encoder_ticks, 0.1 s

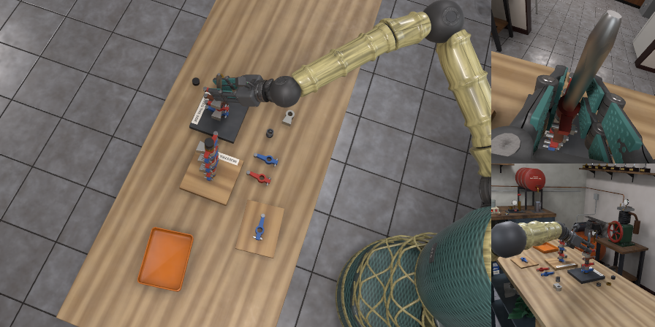R joints 122 42 59 98 -128 -49 -102, 969 -218 176, 87 -1 -50, -1 -100 0, 26. Torso joints 482. Camera 689 436 1364, 9 -36 -93, -94 -35 4
3436,2524,2719,3169,596,1493,888,26,482

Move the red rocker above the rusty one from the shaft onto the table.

3460,2520,2721,3158,634,1488,859,0,482
